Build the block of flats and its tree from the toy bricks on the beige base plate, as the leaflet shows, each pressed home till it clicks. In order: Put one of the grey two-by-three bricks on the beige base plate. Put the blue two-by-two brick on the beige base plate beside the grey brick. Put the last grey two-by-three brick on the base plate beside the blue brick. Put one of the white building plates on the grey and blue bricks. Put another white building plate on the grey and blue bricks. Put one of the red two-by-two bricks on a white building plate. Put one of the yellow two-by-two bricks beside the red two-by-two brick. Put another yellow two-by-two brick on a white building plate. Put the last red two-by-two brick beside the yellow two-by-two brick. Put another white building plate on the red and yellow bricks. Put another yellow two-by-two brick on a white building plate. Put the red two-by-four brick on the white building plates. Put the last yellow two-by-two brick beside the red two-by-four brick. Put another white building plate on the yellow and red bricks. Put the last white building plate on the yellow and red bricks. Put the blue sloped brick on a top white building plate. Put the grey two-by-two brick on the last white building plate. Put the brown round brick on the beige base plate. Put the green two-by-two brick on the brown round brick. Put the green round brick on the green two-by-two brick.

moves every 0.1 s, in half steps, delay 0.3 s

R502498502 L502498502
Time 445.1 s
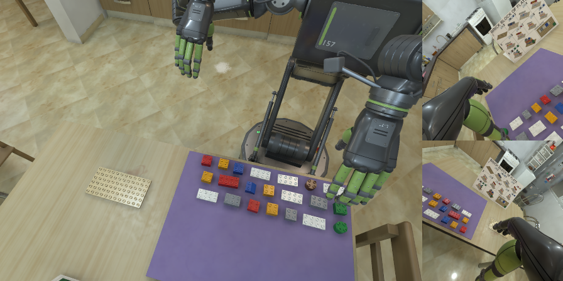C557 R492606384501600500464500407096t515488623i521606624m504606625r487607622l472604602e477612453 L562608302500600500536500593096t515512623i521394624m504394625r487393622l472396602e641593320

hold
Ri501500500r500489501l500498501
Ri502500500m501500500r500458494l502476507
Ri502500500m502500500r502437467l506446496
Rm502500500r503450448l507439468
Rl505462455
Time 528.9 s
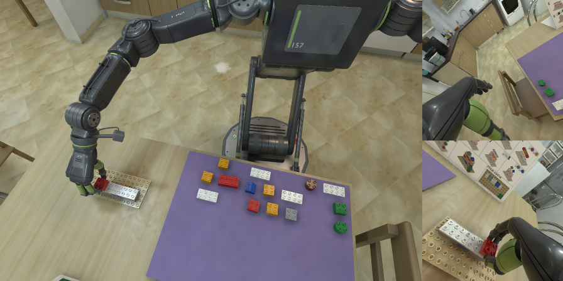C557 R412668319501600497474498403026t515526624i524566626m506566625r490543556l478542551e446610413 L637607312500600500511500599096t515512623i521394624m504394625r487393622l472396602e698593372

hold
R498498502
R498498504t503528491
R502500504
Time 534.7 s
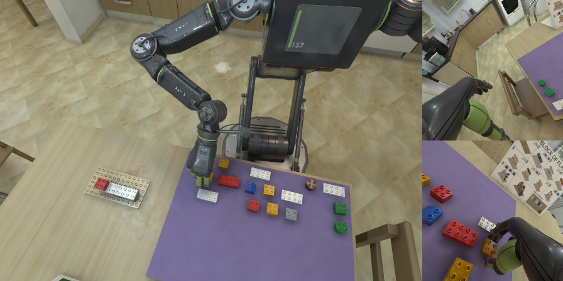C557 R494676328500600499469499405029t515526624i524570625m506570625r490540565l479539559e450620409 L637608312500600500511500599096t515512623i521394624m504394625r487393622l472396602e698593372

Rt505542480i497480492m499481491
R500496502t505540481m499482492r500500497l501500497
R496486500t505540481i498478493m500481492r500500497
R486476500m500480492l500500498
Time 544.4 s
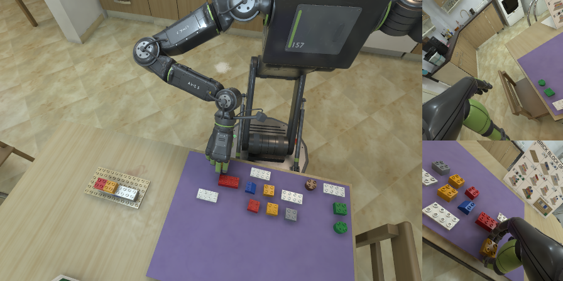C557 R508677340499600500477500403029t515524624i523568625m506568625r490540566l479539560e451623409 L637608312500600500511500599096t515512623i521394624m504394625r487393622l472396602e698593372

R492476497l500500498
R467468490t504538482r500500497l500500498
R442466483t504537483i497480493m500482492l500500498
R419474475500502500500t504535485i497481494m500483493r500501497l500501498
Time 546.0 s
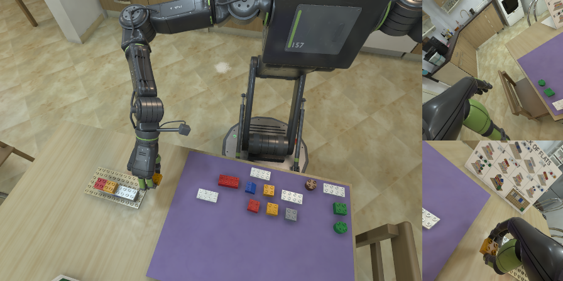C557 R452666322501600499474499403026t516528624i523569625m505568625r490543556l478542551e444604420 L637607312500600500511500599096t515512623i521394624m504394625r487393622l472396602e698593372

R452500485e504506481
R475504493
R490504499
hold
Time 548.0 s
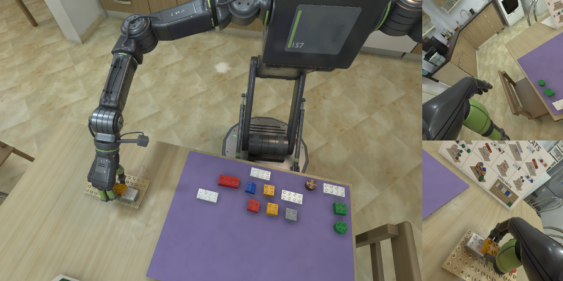C557 R428669315500600496474497403026t515528624i523568625m505568624r489543556l478542551e445608414 L637607312500600500511500599096t515512623i521394624m504394625r487393622l472396602e698593372

R504508502
R502516502
R502522502502500500500
R502524502t502531488
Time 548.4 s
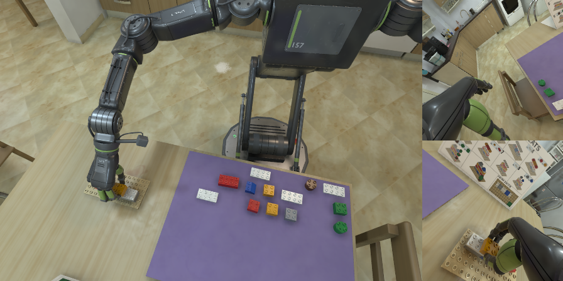C557 R427669315500600496474496403026t516528624i523568625m505568624r489543556l478542551e445608414 L637607312500600500511500599096t515512623i521394624m504394625r487393622l472396602e698593372

R502522504t502532487i498483495
Rt502533486i498482494m500484494
hold
Rt503535485i498481494
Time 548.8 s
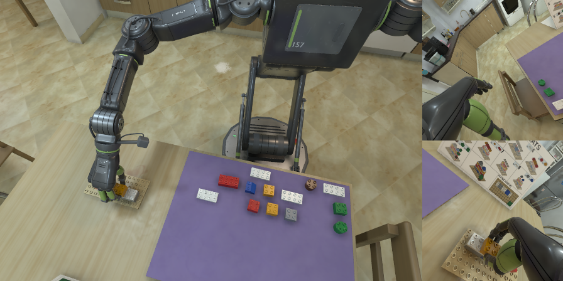C557 R427670315500600496474496404025t515528623i523568625m505568624r489543556l478542551e445609414 L637607313500600499511501599096t515512623i521394624m504394625r487393622l472396602e698593372

R502520504504498500500t502527490i499486496m500487496
R502514504t500510498i500495499m500496499
R502506502t500499500i500501500m500501500
R502502502502500500500t500497500i500503500m500503500
R504498504498500500500t500495500i500505500m500505500
R502494504t500493500i500505500m500506500r500500503l501498504
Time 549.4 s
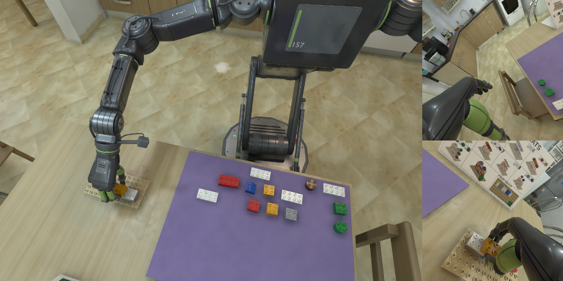C557 R427670315500600496474496404026t515528624i523569625m506568624r489543556l478542551e445609414 L637607313500600499511501599096t515512623i521394624m504394625r487393622l472396602e698593372

R502490502i500503500m500503500r500499504l500499503
R502480502t500497501i500500501m500500501r500498507l501498506
R508472501t500500501r500499504l500500503
R532468498500502500500i500499500r500500504l500500503
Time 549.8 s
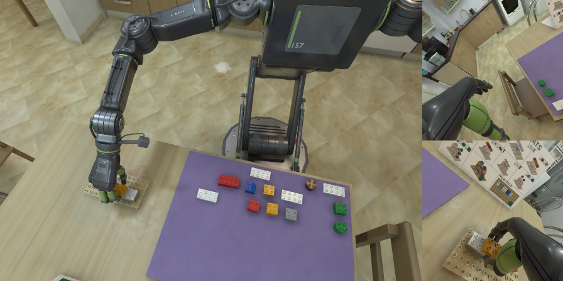C557 R428670315500600496474496403039t515521624i523574625m506575624r490542558l478540553e445608415 L637607312500600500511500599096t515512623i521394624m504394625r487393622l472396602e698593372

R562470495r500500502l500500502
R586482494500502500500r500500502l501499503
R600494494r500500502l501500501
R604502494500502500500l501500501
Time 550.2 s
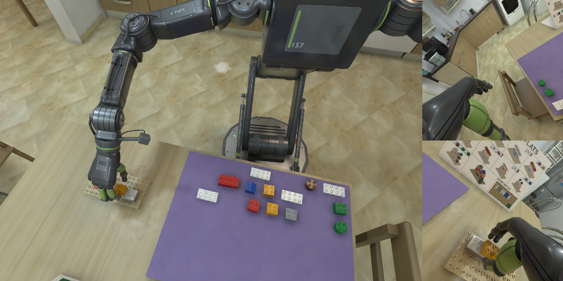C557 R431666315500600496474496404039t515520625i523574626m506574625r490541563l478540557e445607415 L637607312500600500511500599096t515512623i521394624m504394625r487393622l472396602e698593372

R604502492r500499501
R604502492502502500500
R604500494502502500500
R604500494500502500500e519526455
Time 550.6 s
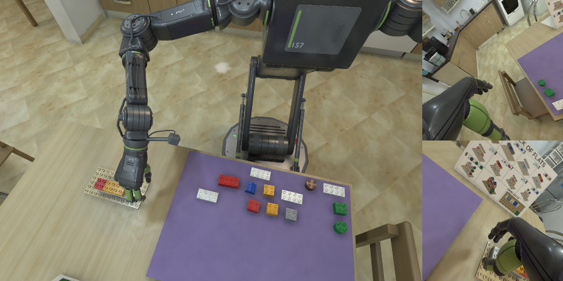C557 R451664313500600496472496404039t515520625i523574625m506574625r490541565l479539559e445608414 L637607312500600500511500599096t515512623i521394624m504394625r487393622l472396602e698593372

R602500492500502502500e522526451
R602500492500502500500
R604502492502502500500
R604502494502502500500
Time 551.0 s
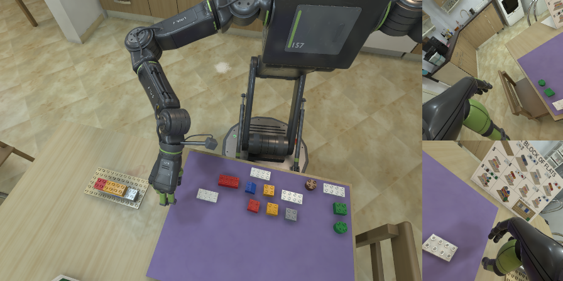C557 R474665311500600497471497404039t515520625i523574625m506574625r490540566l479539560e448614406 L637607312500600500511500599096t515512623i521394624m504394625r487393622l472396602e698593372

R604502494500502500500
R602502494500502500500e551530438
R600502492e559526435
R598500493500502500500e561524438
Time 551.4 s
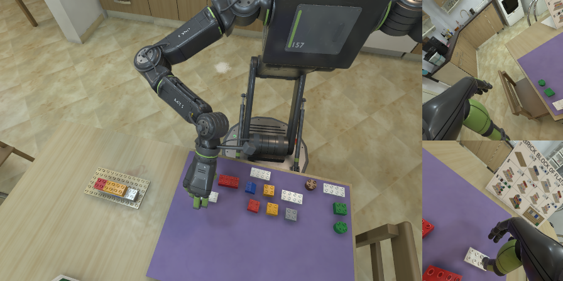C557 R497666309500600498469498405039t515520625i523574625m506574625r490540566l479539560e456622394 L637608312500600500511500599096t515512623i521394624m504394625r487393622l472396602e698593372

R592502495502502500500
R572504496
R548508498
R522508499
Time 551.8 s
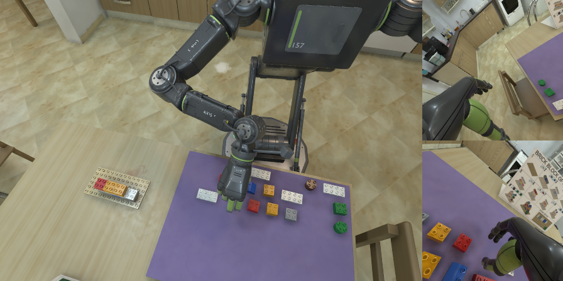C557 R519667307500600499467499405039t515520625i523574625m506574625r490540566l479539560e468628380 L637608312500600500511500599096t515512623i521394624m504394625r487393622l472396602e698593372

R506508501
R500504502
hold
hold
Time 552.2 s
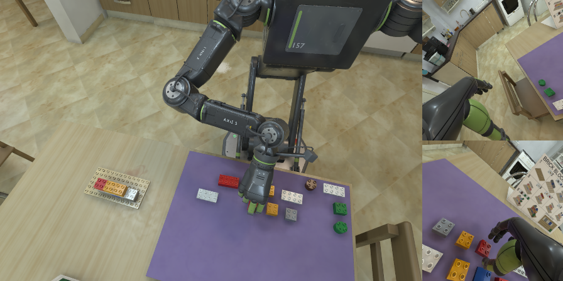C557 R531669306500600500467500406039t515520625i523574625m506574625r490540566l479539560e476631374 L637608312500600500511500599096t515512623i521394624m504394625r487393622l472396602e698593372

hold
hold
R496498502
R494500503
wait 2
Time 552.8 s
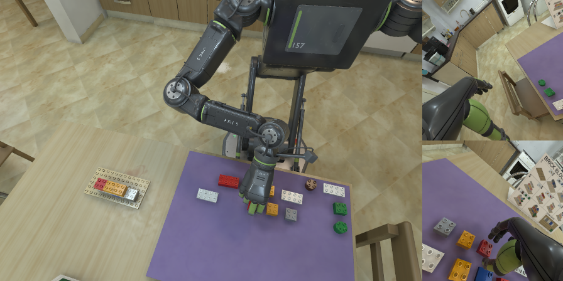C557 R531669306500600500467500406039t515520625i523574625m506574625r490540566l479539560e477632374 L637608312500600500511500599096t515512623i521394624m504394625r487393622l472396602e698593372

hold
R498502498
R497510494
R497522494500502500500
R498530496t500506500i500494500m500494500
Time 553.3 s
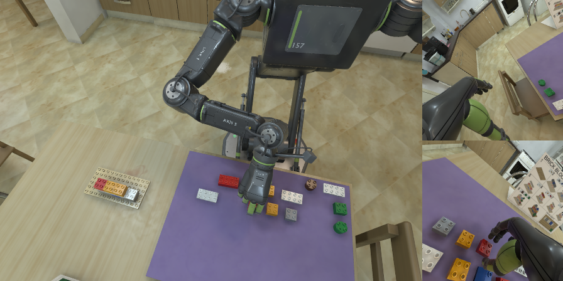C557 R531670306500600500467500406039t515520625i523574625m506574625r490540566l479539560e476632375 L637608312500600500511500599096t515512623i521394624m504394625r487393622l472396602e698593372

R496526498i500490500m500489500
R498516502t500506500i500495500m500495500
R498506502t500501500
Rt501517495i499493498m500493497r500500499l500500499
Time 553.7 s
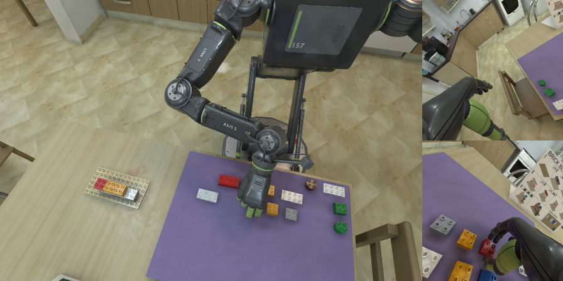C557 R530675305500600500466500406033t515523625i523571625m506571626r490540566l479539560e477633375 L637608312500600500511500599096t515512623i521394624m504394625r487393622l472396602e698593372

R500502502t503532488i498485495m500485493r500500497l500500497
Rt505541482i498480493m499480491
R498500502t505539482i498480493r500500497l501501497
R498498502t505540482i498479493m499480491r500500497l501501498
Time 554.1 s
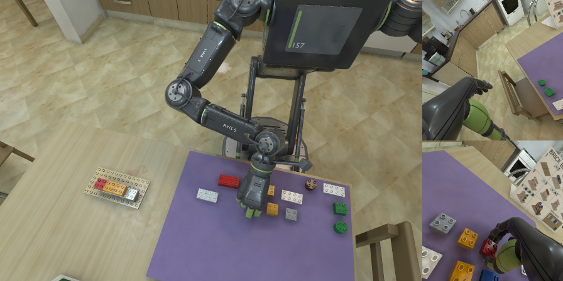C557 R530677305500600500466500406027t515526624i523568625m506568625r490540565l479539559e477634376 L637608312500600500511500599096t515512623i521394624m504394625r487393622l472396602e698593372

R494488503t504538483i498480493m500480492l501501498
R486478502t504536485i498481494m500482493r500500497l500500498
R460472505t504533486i497483494m500483493l500500498e469480514
R432476508t503530488i497484495m500484493r500501497l500500498e449472528
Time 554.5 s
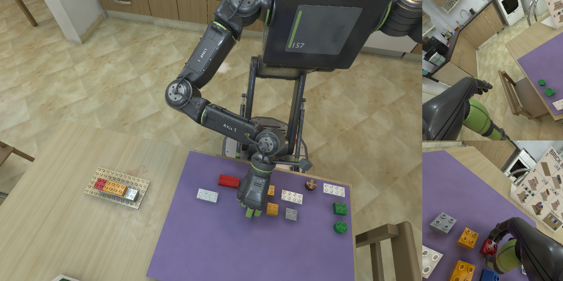C557 R530677305500600500466500406025t515527624i524567625m505567625r490540561l479540555e477634376 L637608312500600500511500599096t515512623i521394624m504394625r487393622l472396602e698593372

R410482509500498498500t503528490i498485496m500485495l500501498e439470543
R400486510t503527491i499486496m499486495r500501498l500501498e438470554
R396488510498498500500t502526491r500501498e440468557
R398490510498496500500t502524492i498487496m499487495r500501499l500501499
